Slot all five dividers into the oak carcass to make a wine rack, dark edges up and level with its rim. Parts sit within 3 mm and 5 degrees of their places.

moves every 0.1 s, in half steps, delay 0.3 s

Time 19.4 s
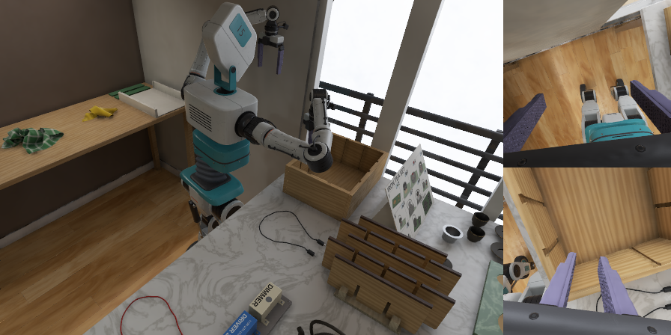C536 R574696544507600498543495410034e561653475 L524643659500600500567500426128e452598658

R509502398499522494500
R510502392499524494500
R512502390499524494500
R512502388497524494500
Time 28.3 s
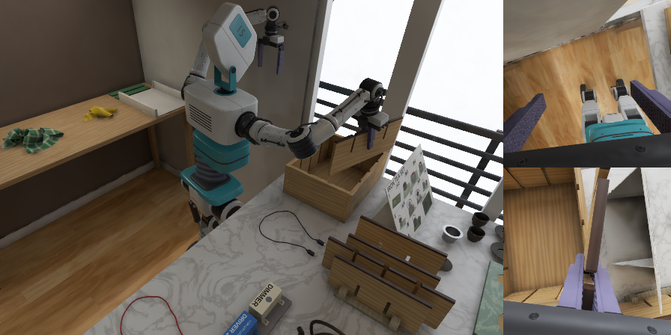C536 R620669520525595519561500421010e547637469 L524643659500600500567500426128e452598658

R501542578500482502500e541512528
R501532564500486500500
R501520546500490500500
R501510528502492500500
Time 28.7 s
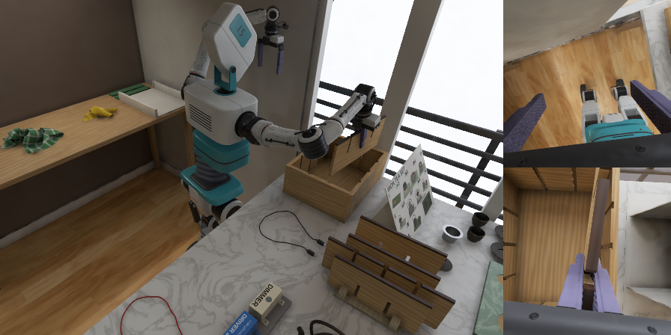C536 R619679539521596521572500431010e557640475 L524643659500600500567500426128e452598658

R501502512
R500498502
hold
hold
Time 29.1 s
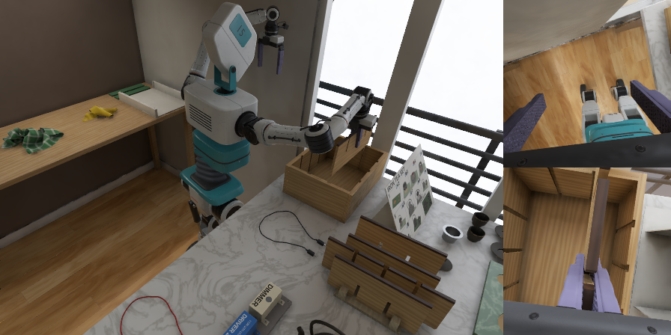C536 R619687552517596523579500439010e561638479 L524643659500600500567500426128e452598658

hold
hold
hold
R498496496
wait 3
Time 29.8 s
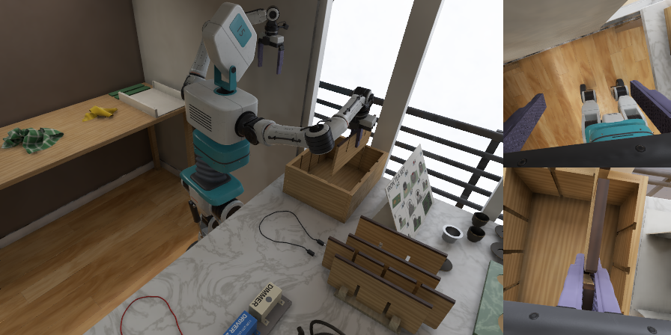C536 R620687552517596524579501439010e562638479 L524643659500600500567500426128e452598658

R500512502498500498500
R498526502
R498528500498500500500
R500518500
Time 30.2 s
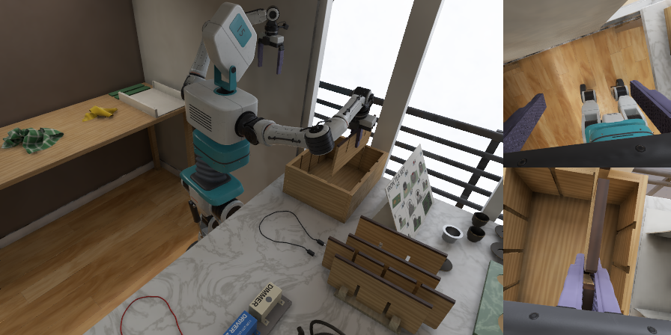C536 R619687552517596524579501439010e561638479 L524643659500600500567500426128e452598658

R500514502
R500510502
R500510502
R500510500
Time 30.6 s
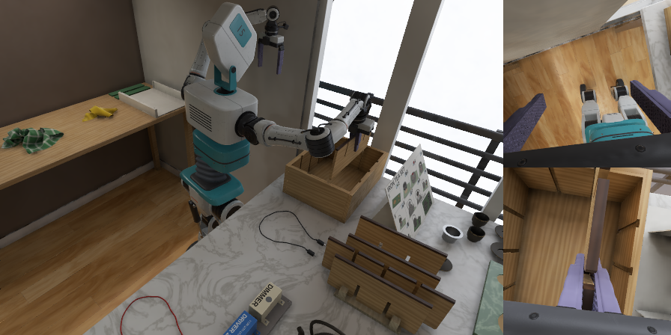C536 R619692552518596522579500439010e562641479 L524643659500600500567500426128e452598658

R500514496502502498500
R498518496504500496500
R498520496504500498500
R498520496504500498500
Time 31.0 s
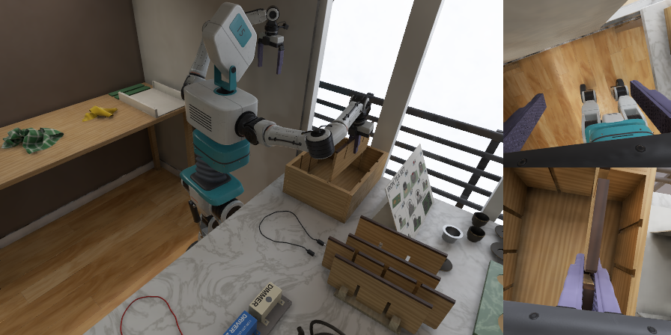C536 R620695552518596522579500439010e563642478 L524643659500600500567500426128e452598658

R498512498e495508494
hold
hold
hold
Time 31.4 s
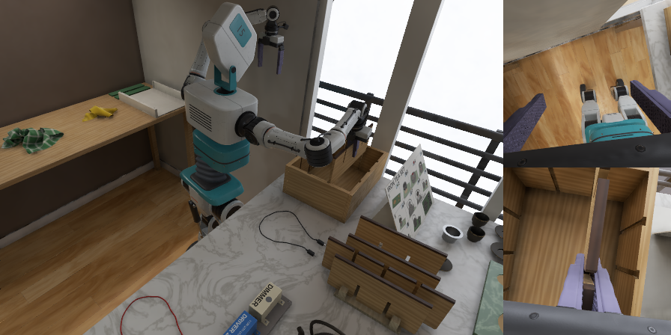C536 R619700552520595526579500439010e561648475 L524643659500600500567500426128e452598658

R500508500
R500528500
R500552498498500498500
R500572498
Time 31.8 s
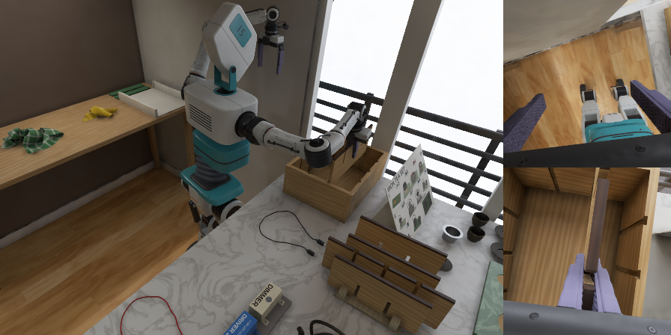C536 R619701552520595525579499439010e561649475 L524643659500600500567500426128e452598658

R500582498
R500584498
R500572498
R500552498
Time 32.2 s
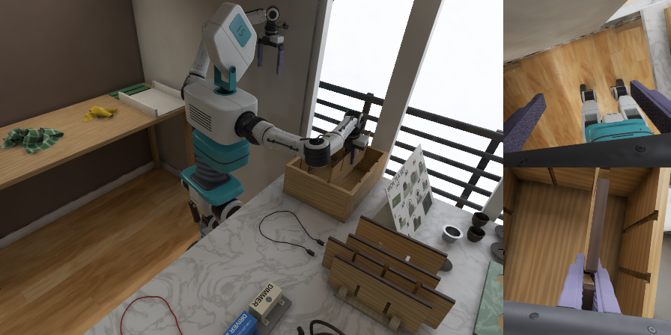C536 R619711552521595525579499439010e560648475 L524643659500600500567500426128e452598658

R500534498
R500520498
R500514498500500498524
R502506500
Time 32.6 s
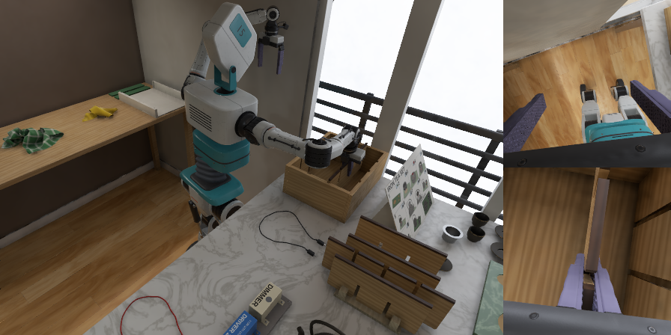C536 R619726552520595525579499439010e562650475 L524643659500600500567500426128e452598658

hold
hold
R498502498
hold
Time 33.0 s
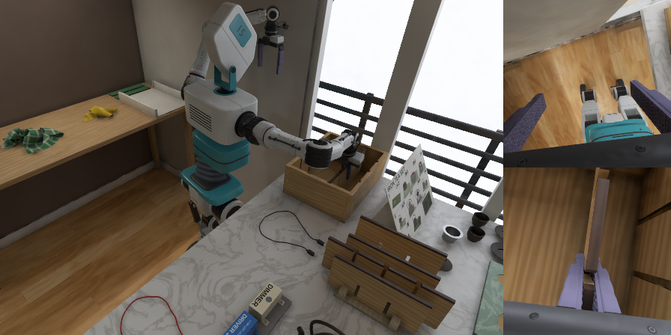C536 R619731552520595526579500439010e562651475 L524643659500600500567500426128e452598658

hold
hold
hold
R500482500
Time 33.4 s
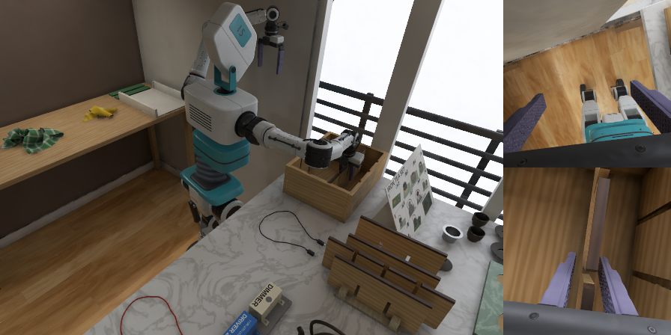C536 R619731552521594525579499439034e562651475 L524643659500600500567500426128e452598658

R500458500
R500428502
R500406500
R499400494498502500500
R500406486500504500500
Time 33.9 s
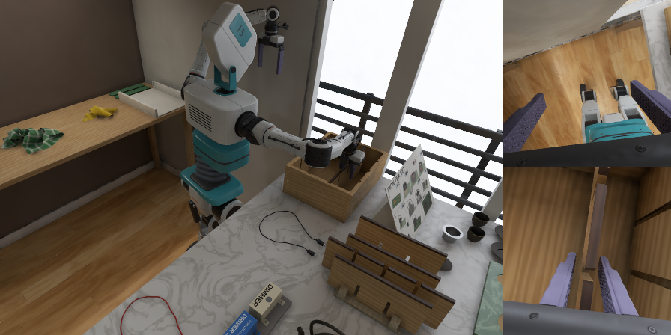C536 R619727552521594525579499439034e561650475 L524643659500600500567500426128e452598658

R500432462500512502500
R500458432500520502500
R500480409500528500500
R498496394500532500500
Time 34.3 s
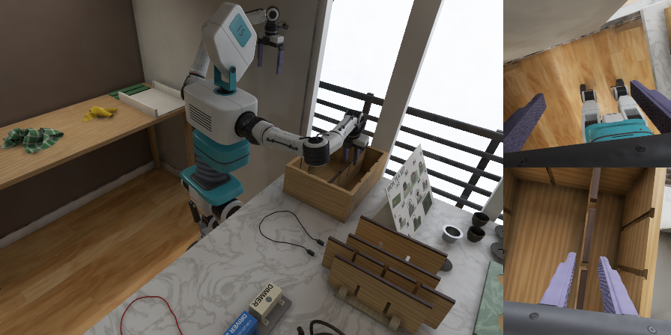C536 R619706550522594525578498438034e559646474 L524643659500600500567500426128e452598658

R498502388500534500500
R500502387500534500500
R500502389500534500500
R498502388498534500500
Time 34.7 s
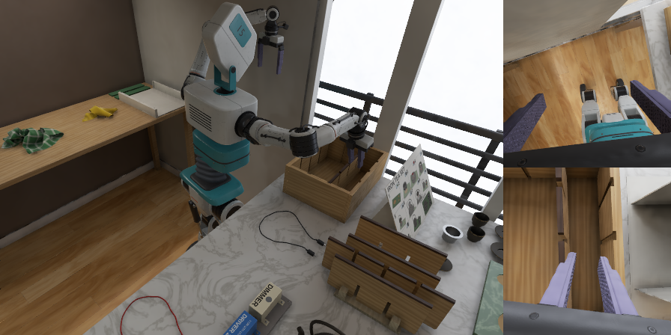C536 R619700532526594520565499424034e545635469 L524643659500600500567500426128e452598658

R498500388498534502500
R498500388498534502500
R498502388498534500500
R498502388500534500500
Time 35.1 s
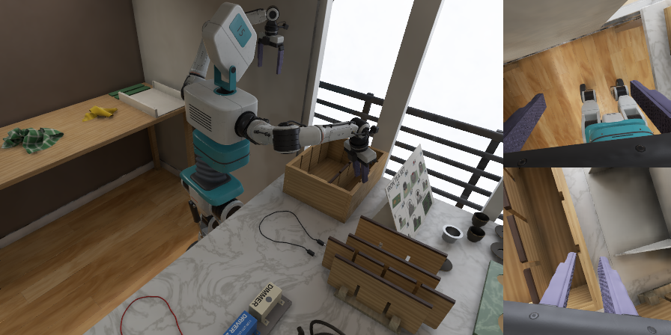C536 R619701510530594515546499411034e531630465 L524643659500600500567500426128e452598658

R498500388500534500500
R498500390498534500500
R498500390498534500500
R498502388498534500500
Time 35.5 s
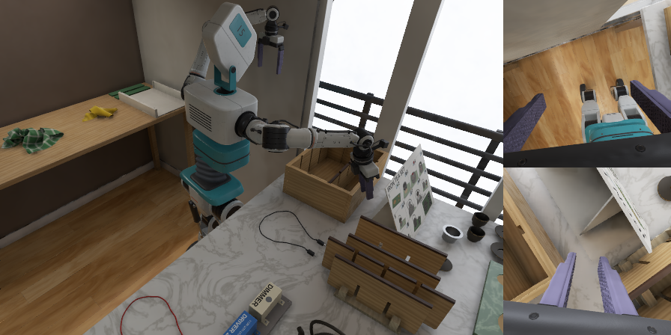C536 R618701482532594506518500402034e523629464 L524643659500600500567500426128e452598658

R498502388498534500500
R496502388498532500500e510502501
R496500388498532500500e516506500
R498500388500534500500e524514499
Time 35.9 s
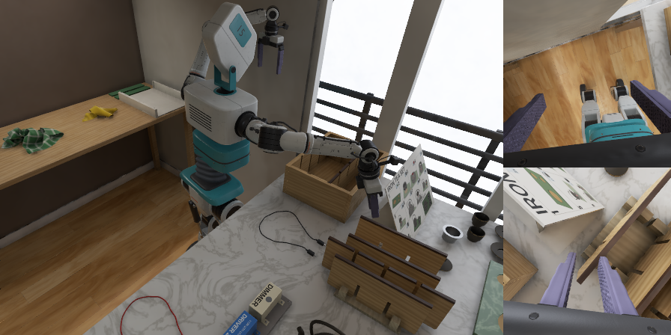C536 R618701457532595497492500400034e521630463 L524643659500600500567500426128e452598658

R498502390500534500500e532516500
R496502392498534500500
R497500402498530500500
R499500416498526500500
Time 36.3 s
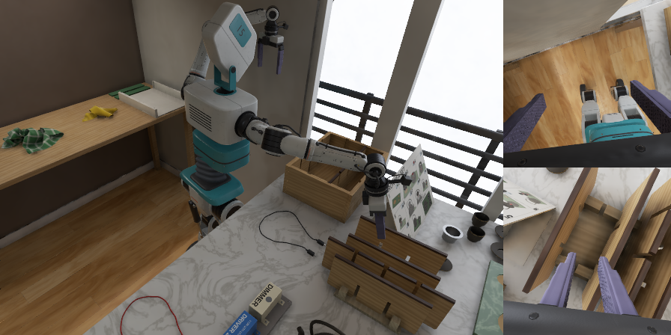C536 R617701432530595490467500406034e525632463 L524643659500600500567500426128e452598658

R499502440498518498500
R500502464498512500500
R500500484
hold
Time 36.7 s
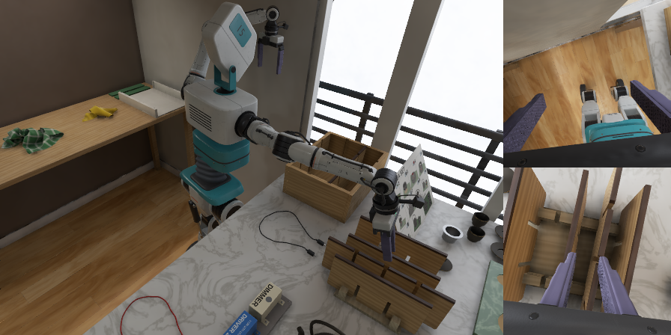C536 R616701410527595483446501416034e535638463 L524643659500600500567500426128e452598658

hold
hold
R500514498
R500532500
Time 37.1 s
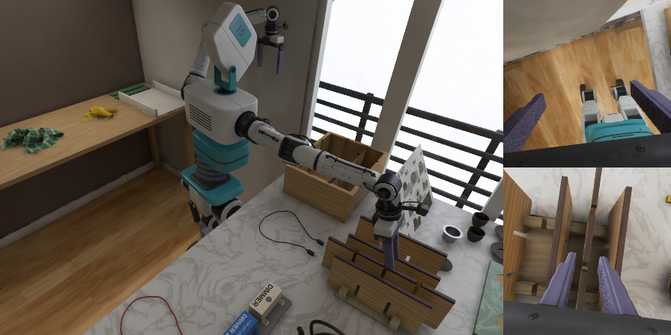C536 R616702406526595482442500418034e539640464 L524643659500600500567500426128e452598658

R502560500
R502580498
R502590500500500498500
R502588500
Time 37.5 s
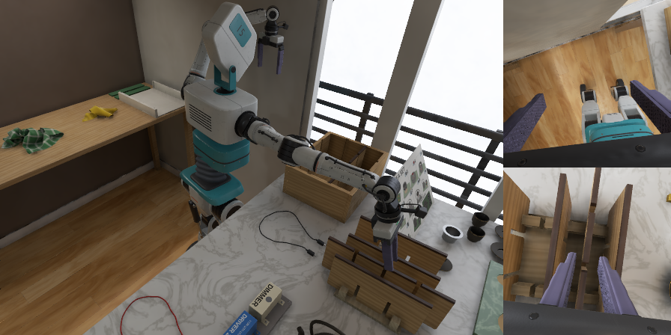C536 R616705406526595481442500418034e538641463 L524643659500600500567500426128e452598658

R500566500
R500542500498500500466
R500520500
R500508500
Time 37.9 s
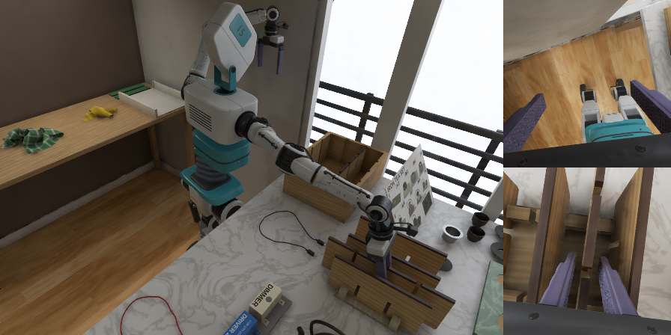C536 R616724405527594481442500418034e538649461 L524643659500600500567500426128e452598658

hold
hold
hold
hold
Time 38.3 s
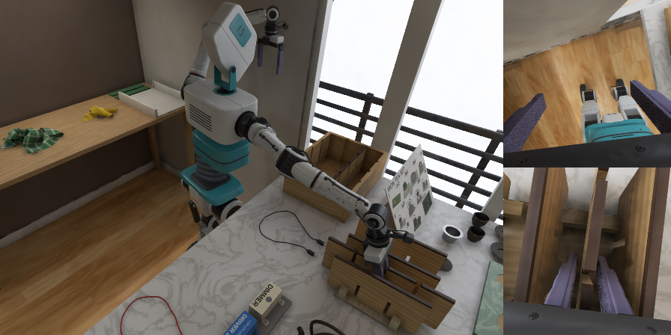C536 R616730405527594480442500418017e538651461 L524643659500600500567500426128e452598658

hold
R500482500500500502500e503488506
R500458500e503478506
R498426500e494468505
R494402503502500500500e493460507
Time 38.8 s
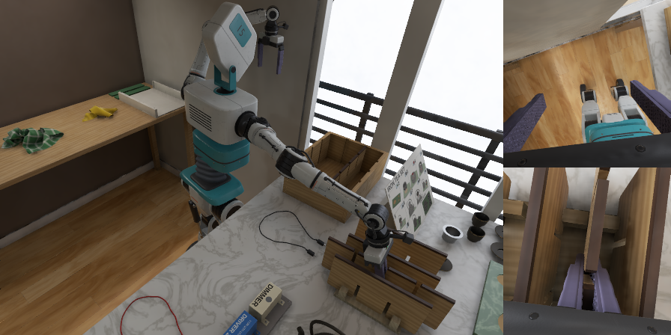C536 R616730405527594481442500418010e538651461 L524643659500600500567500426128e452598658

R487390508
R481390512
R478392517
R474392517
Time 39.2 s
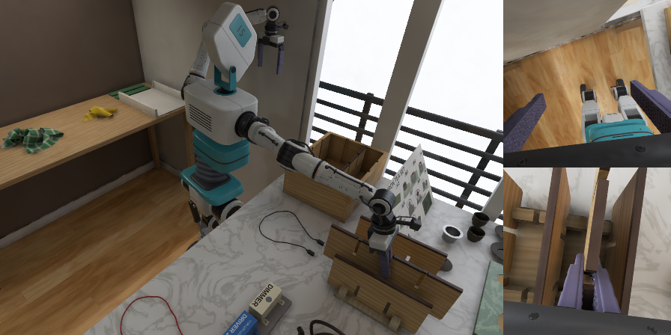C536 R616713406526595482442500418010e538645462 L524643659500600500567500426128e452598658

R474392519
R474394519
R476394517e488454521
R476396519e493454525
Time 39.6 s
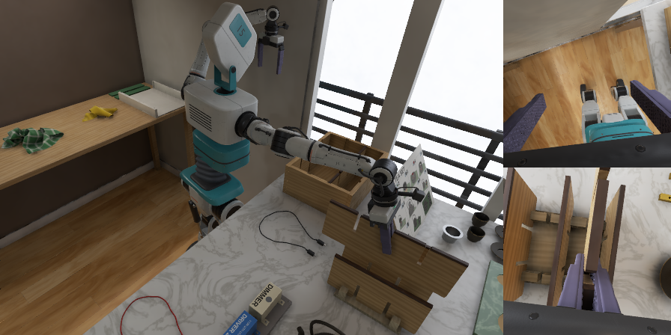C536 R610689409526595481442500418010e532633464 L524643659500600500567500426128e452598658

R477404527500496500500e491460525
R480418540500492500500e484462522
R487440560500486498500
R491464580500480498500
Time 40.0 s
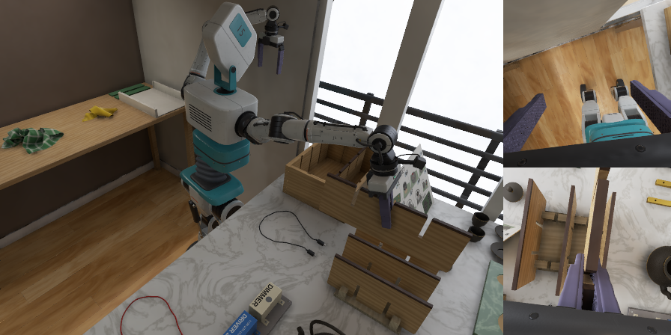C536 R606669413526595482442500418010e529623468 L524643658500600500567500426128e452598658

R495482597502472500500e448504488
R498494609502468502500e459530472
R500500611502468500500e472542469
R500500613502468500500e489550469
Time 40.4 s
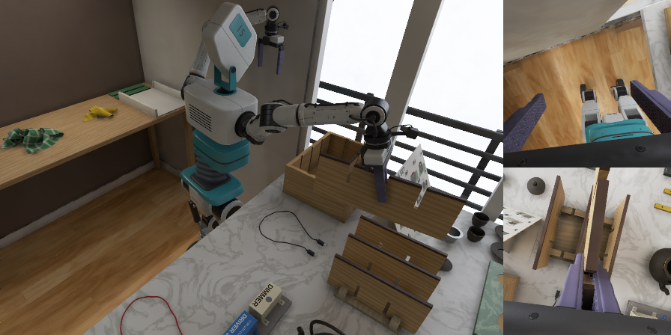C536 R602655428529595484454499411010e521616471 L524643659500600500567500426128e452598658

R499498615502466500500e501542476
R501498615502466500500
R501498615502466500500
R499500615502468502500
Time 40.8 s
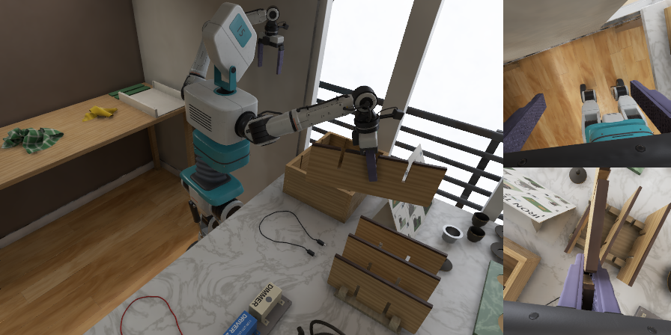C536 R602655453531595492477499403010e514624465 L524643659500600500567500426128e452598658

R498504613502468502500
R500508613502466500500
R500516613502468500500
R498524611502468502500
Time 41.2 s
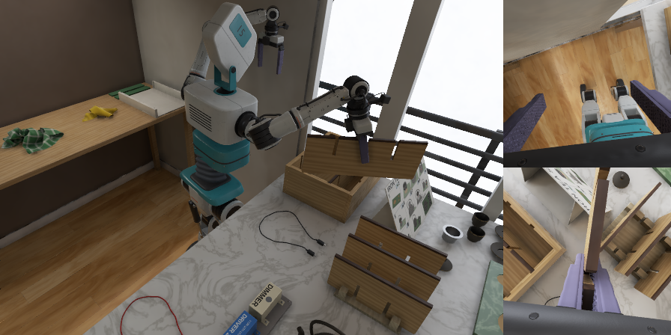C536 R602655477532595500501499400010e515627464 L524643659500600500567500426128e452598658

R498532609502468502500
R500538607502470502500e537504504
R500542605502470500500
R498542605500468500500
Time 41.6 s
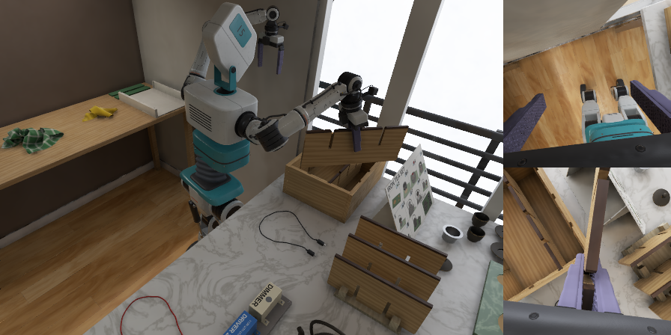C536 R601659501531595507525500403010e520628464 L524643659500600500567500426128e452598658

R498540605500468502500
R498542605502470502500
R498542605502470502500
R498540605502470502500
